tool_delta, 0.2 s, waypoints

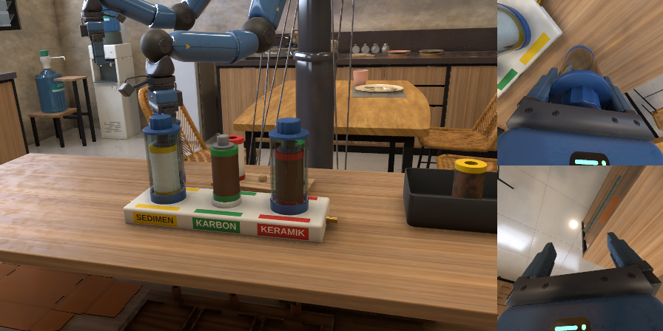R -502 116 1490, 0 100 0, 39 0 -92, 94. L -214 276 1048, 0 100 0, -42 0 91, 79. Base. Camera 409, -1 32 95, 100 4 0

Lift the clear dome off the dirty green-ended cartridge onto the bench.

R501499500 L500500514500501500490 B500500500
